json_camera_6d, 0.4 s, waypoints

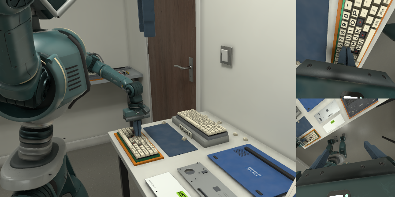R -3 -147 584, 6 95 32, 10 31 -94, 110. L -47 157 1275, 6 95 32, -93 17 -33, 3. Base. Camera 599, -6 -95 -32
{"right": {"position": [-0.003, -0.147, 0.584], "rotation": [0.993, -0.090, 0.076, 0.100, 0.314, -0.944], "gripper": 0.110}, "left": {"position": [-0.047, 0.157, 1.275], "rotation": [0.366, 0.275, -0.889, -0.929, 0.169, -0.330], "gripper": 0.003}, "base": [0.000, 0.000, 0.000]}

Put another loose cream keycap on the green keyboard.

{"right": {"position": [-0.003, -0.147, 0.584], "rotation": [0.993, -0.090, 0.075, 0.100, 0.313, -0.944], "gripper": 0.110}, "left": {"position": [0.034, 0.103, 1.387], "rotation": [0.608, 0.217, -0.764, -0.792, 0.237, -0.563], "gripper": 0.028}, "base": [0.000, 0.000, 0.000]}
